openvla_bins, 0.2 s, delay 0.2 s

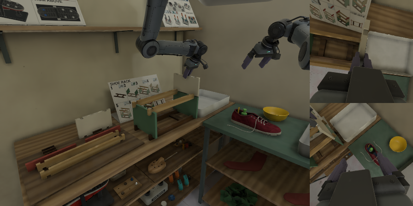R 518 -199 897, -8 57 82, 98 -10 16, 94. L 213 -186 1161, -28 69 66, 76 -26 60, 14. Base. Camera 565, -3 -93 -37

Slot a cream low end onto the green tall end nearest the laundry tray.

128 128 128 128 128 128 255 128 129 128 128 128 128 97 128 128 128
